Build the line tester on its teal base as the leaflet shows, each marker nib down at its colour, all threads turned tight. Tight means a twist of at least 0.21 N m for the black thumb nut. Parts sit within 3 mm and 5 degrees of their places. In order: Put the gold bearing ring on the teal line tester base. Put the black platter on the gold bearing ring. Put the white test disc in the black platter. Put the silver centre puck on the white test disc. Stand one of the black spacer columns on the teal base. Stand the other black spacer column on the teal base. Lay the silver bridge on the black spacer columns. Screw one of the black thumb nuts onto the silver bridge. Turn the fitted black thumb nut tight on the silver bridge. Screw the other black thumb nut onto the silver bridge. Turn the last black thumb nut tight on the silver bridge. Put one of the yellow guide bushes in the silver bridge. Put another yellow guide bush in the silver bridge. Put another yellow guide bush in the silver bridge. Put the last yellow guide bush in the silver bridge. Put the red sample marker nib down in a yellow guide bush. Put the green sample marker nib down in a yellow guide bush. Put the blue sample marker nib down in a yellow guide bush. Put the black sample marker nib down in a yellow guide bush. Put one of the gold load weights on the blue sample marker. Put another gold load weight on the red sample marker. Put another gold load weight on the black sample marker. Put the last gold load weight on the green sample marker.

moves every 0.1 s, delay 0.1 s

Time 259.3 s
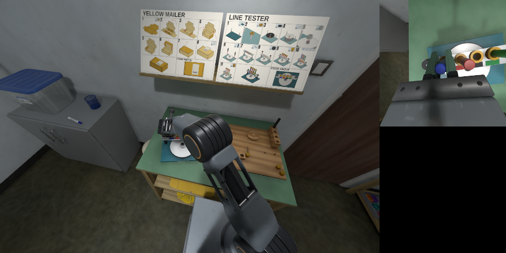C548 R471658387499579561600499502015e511566302

R500503500
hold
hold
R500500500500500500510
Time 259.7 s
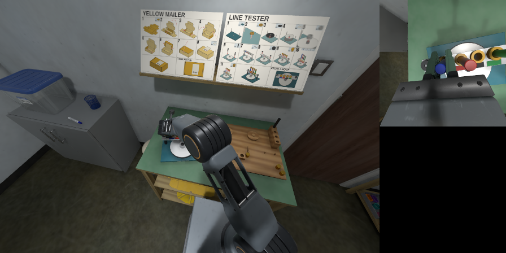C548 R471659387499579561600499502015e510567302

R500500500500500500508
hold
hold
hold
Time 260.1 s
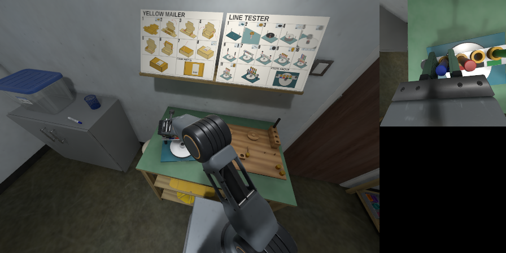C548 R471659387499579561600499502023e510567302

hold
hold
hold
R501493500
R501483500
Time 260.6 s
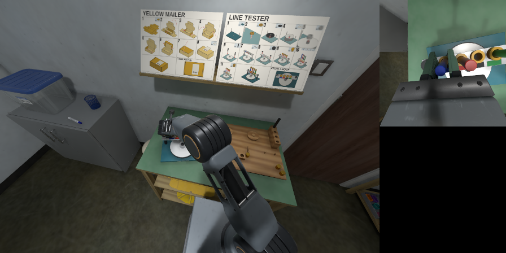C548 R471659387499579561600499502023e510567302

R500468500
R501458500500500500507
R508457501499501500500
R518465502
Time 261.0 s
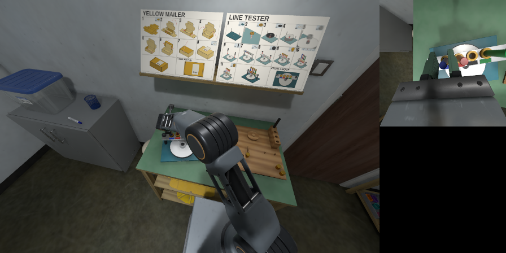C548 R471647387499579561600499502023e513561299

R533481505498502499500
R546494506497504498500
R553501507496505498500
R554503506497505498500
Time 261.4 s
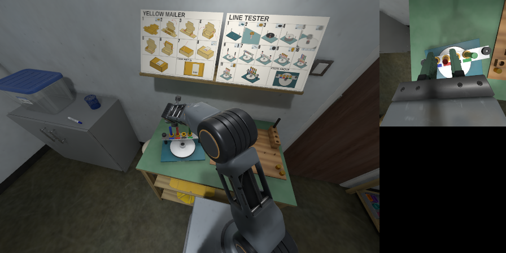C548 R484637388502581559600498499030e520555296

R555504506497504499500
R555505506497503499500
R555504507497503499500
R555504507497503500500
